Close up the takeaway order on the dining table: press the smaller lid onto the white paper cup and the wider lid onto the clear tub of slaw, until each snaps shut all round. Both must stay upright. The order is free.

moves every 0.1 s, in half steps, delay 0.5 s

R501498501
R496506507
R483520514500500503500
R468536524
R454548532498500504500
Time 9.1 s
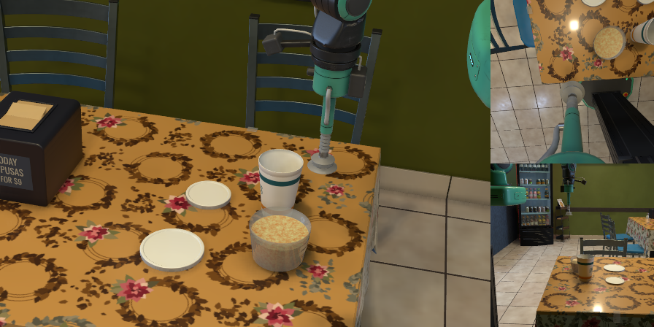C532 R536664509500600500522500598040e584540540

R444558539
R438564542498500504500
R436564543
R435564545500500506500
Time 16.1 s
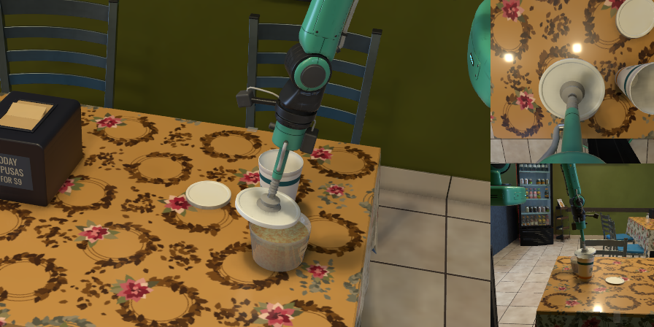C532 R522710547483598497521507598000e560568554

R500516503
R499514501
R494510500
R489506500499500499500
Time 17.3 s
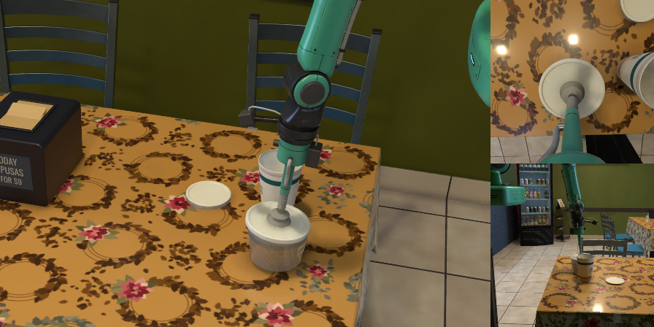C532 R525718546494600499521502598000e557576553

hold
hold
R501518501500500500530
R501514501
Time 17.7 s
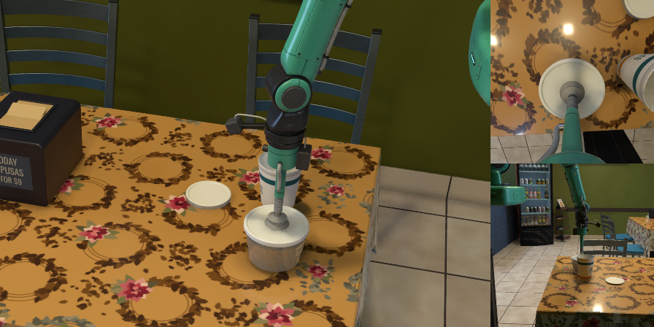C532 R524719546500600500521500598000e555579552

R501510501
R501502501
R501486501
R501478504
R501464513
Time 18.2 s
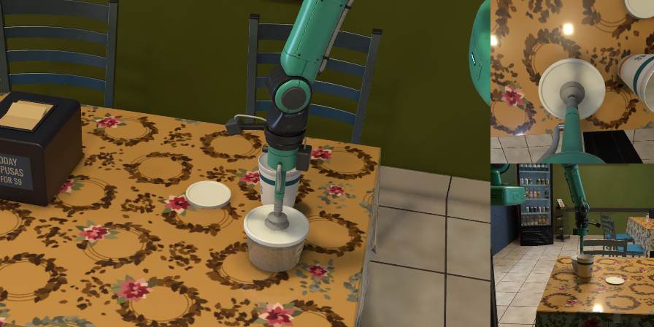C532 R524720546500600500521500598000e555579552

R498450524
R493436545
R491430563
R486430579
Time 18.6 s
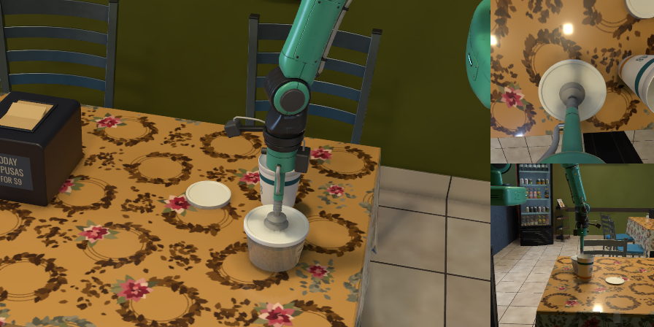C532 R524719546500600500521500598040e556578553

R484438589
R481448597
R480464601
R480484604
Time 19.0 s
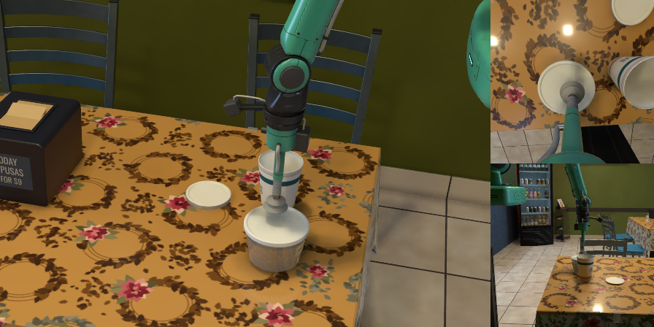C532 R522708553500600500522500598040e558567559

R481504606
R483532598
R482556589
R486576573
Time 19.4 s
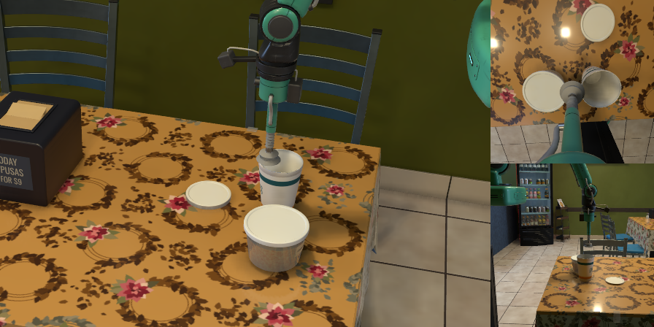C532 R518696575500600499522501598040e561560572

R491586558
R496584542
R496572528
R497554517
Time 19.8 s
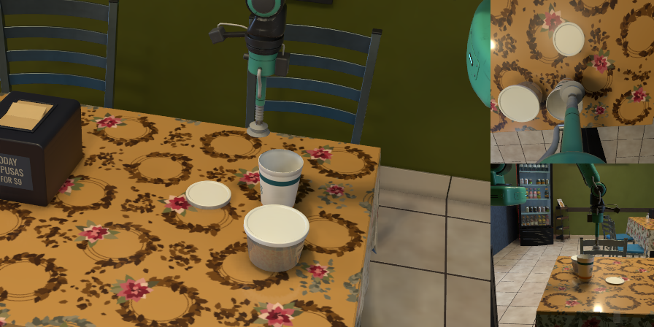C532 R514700593500600499522501598040e558568584

R500536508
R501516504
R503504503
hold
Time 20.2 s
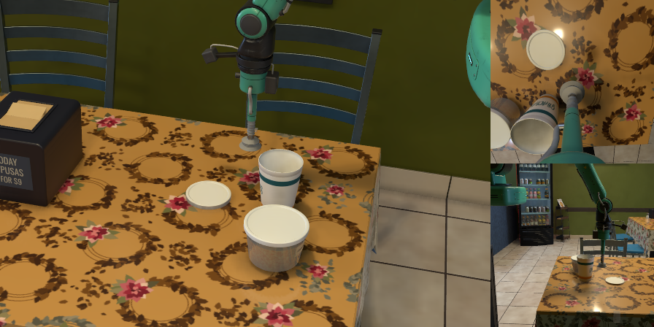C532 R512717604501600499522501598040e554585591

hold
hold
hold
R503498500
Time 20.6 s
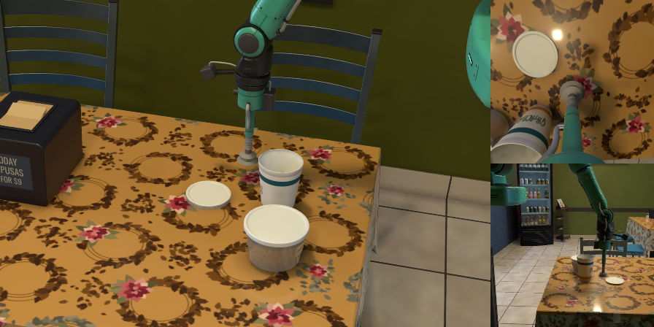C532 R512724606500600500521500598040e554589591

R504498499
hold
R503498500
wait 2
R486500491
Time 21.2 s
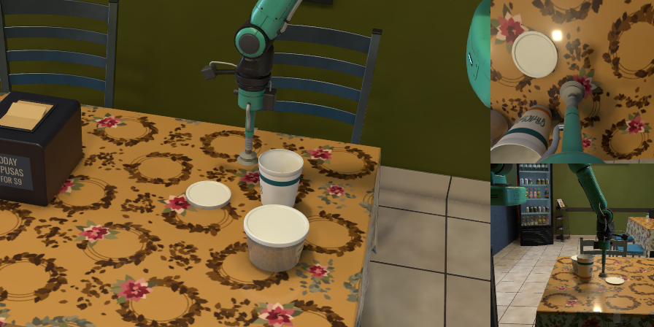C532 R512724606500600500521500598040e554589591

R467500476
R447506462
R435512454
R439524456
R449532463499500501460
R465536475
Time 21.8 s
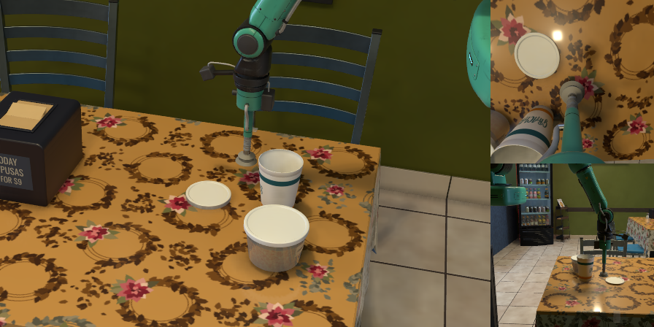C532 R509724604500600500521500598040e553591589

R478534485
R489530494
R497522497
R500514500501500501500
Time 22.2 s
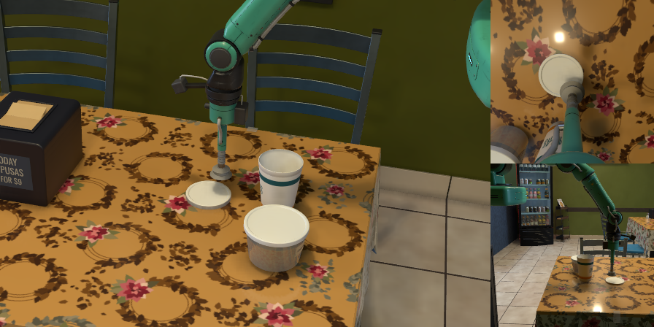C532 R496729595501600500521500598040e549603583

R500508500
R501508501
hold
hold
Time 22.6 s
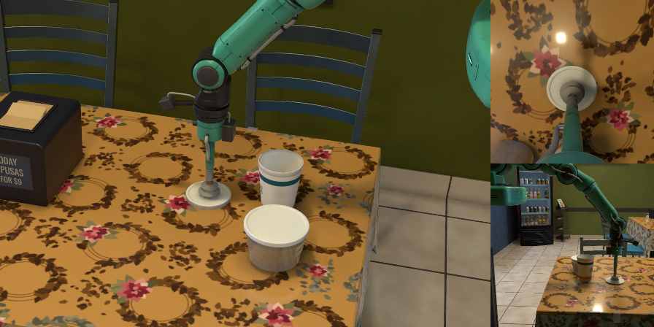C532 R493736592501600499521500598000e549613581

R501494501
R501476501
R501450501500500503500
R504430502500500506500
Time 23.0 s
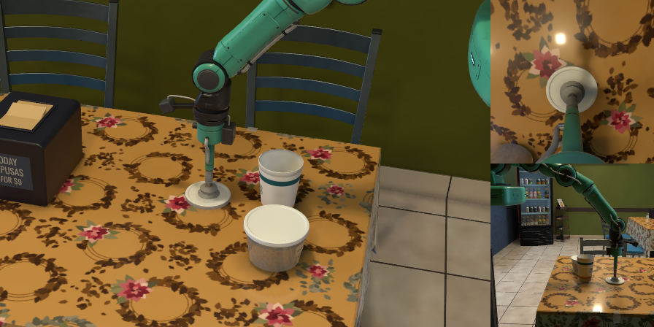C532 R492736592500600500521500598000e550614581

R508416500500500506500
R513408499500500506500
R517404495500500506500
R524404494501500504500
R536410488501500504500
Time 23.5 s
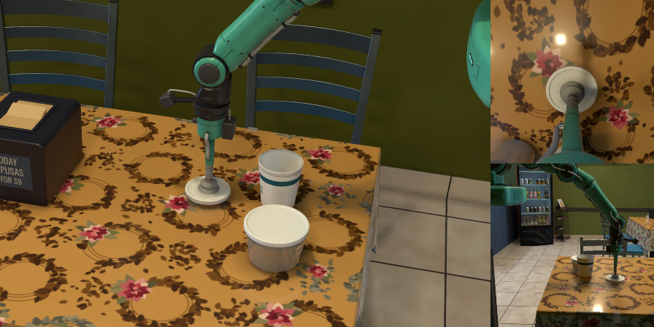C532 R492729592498600500521500598000e549602581

R550422483500500503500
R569444477498500504500
R579470473500500506500
R577494474500500506500
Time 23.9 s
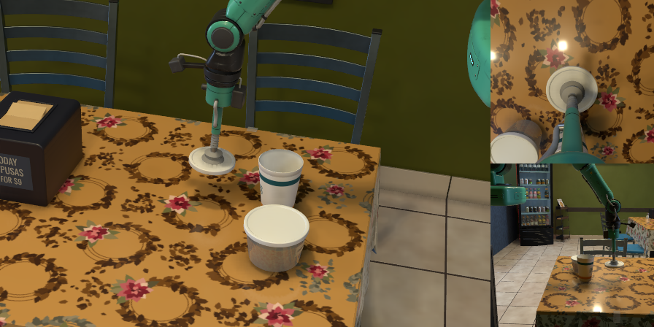C532 R495710591492600501521501598000e553579580

R564510478501500504500
R544514486501500504500
R527512491500500506500
R513506496
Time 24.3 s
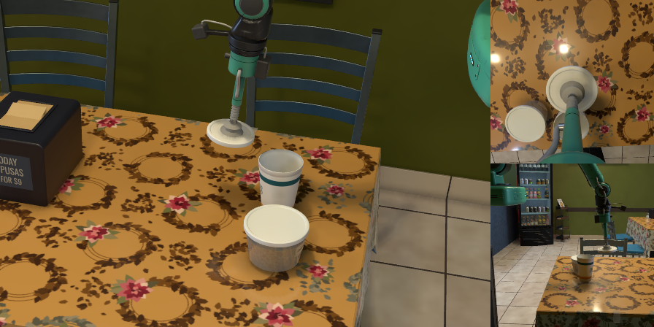C532 R507695587488599501521501598000e562561577

hold
hold
hold
hold
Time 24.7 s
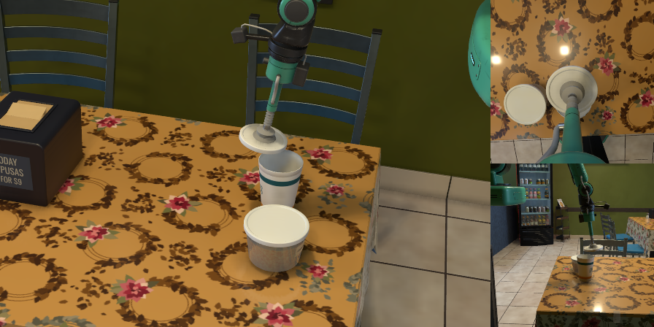C532 R519696582484599503521501598000e565558575

hold
R496502504
hold
hold
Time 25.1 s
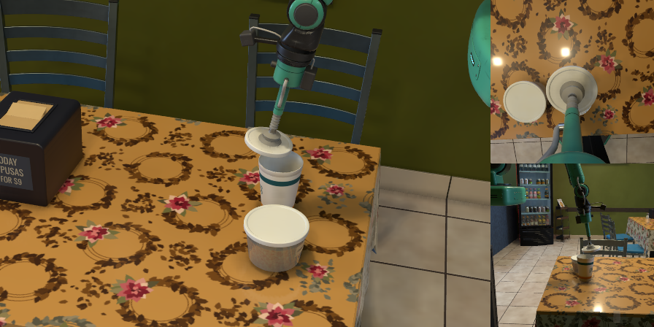C532 R521697581483598502521502598000e566558575

hold
R514500500
R527502497
R534506495
R534512495
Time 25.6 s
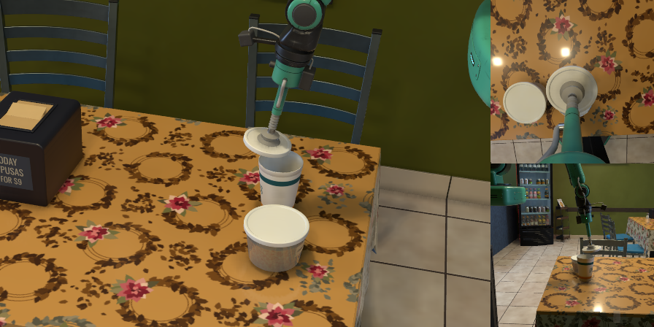C532 R520697582483598502521502598000e565558575

R523516498
R511516500
R504518502
R501518501
